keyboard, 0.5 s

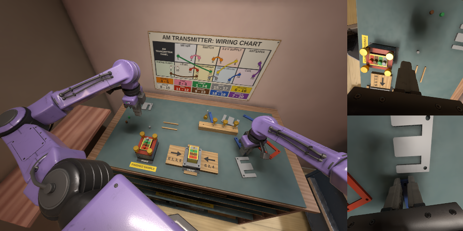R 352 628 324, 0 100 0, -98 0 -18, 15. L -163 461 431, 0 100 0, 20 0 98, 0. Base. Head 36 48. Camera 662, 0 74 67, 100 0 0

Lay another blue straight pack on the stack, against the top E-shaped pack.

R> a95 r42 s26 e7 x15
